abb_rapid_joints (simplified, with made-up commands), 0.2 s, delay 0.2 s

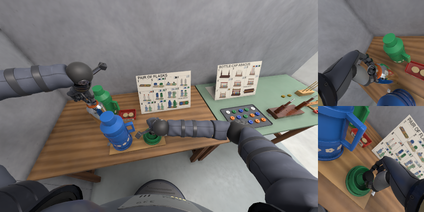R joints 58 16 -94 103 23 -70 70, 448 76 873, 0 0 -100, 89 46 0, 19, tips 15 23 124, 15 70 125, 7 45 63, -10 42 56, -22 42 51. L joints 115 65 -117 120 65 -100 118, 473 379 1093, 0 0 -100, -39 -92 0, 33, tips 15 -23 124, 24 -68 125, 6 -73 126, -10 -43 56, -22 -42 51. Torso joints 774. Base. Camera 128 7 1482, 65 5 -76, 7 -100 0
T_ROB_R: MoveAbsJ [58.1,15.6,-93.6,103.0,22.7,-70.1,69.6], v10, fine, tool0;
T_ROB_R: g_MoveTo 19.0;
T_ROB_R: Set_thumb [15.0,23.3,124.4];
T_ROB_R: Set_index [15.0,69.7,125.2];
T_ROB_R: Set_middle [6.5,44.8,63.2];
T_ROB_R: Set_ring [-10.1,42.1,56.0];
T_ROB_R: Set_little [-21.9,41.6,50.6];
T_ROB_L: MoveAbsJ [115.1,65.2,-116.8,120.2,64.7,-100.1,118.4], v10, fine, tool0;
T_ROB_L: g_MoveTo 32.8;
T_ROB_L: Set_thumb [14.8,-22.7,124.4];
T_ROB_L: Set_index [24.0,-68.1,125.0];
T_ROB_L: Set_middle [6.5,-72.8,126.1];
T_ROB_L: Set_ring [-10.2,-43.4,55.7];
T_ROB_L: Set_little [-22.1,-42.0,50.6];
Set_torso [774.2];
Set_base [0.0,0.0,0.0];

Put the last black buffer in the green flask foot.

T_ROB_R: MoveAbsJ [54.8,15.0,-94.9,98.7,19.3,-66.3,69.7], v150, fine, tool0;
T_ROB_R: g_MoveTo 3.7;
T_ROB_R: Set_thumb [16.0,36.8,121.6];
T_ROB_R: Set_index [16.7,56.2,122.1];
T_ROB_R: Set_middle [6.6,44.8,63.2];
T_ROB_R: Set_ring [-10.5,41.6,56.7];
T_ROB_R: Set_little [-21.5,41.6,50.5];
T_ROB_L: MoveAbsJ [115.2,65.2,-116.8,120.3,64.8,-100.3,118.4], v10, fine, tool0;
T_ROB_L: g_MoveTo 18.1;
T_ROB_L: Set_thumb [17.8,-55.2,113.3];
T_ROB_L: Set_index [21.2,-51.4,119.4];
T_ROB_L: Set_middle [5.9,-51.0,116.2];
T_ROB_L: Set_ring [-10.3,-43.7,55.6];
T_ROB_L: Set_little [-21.7,-42.0,50.6];
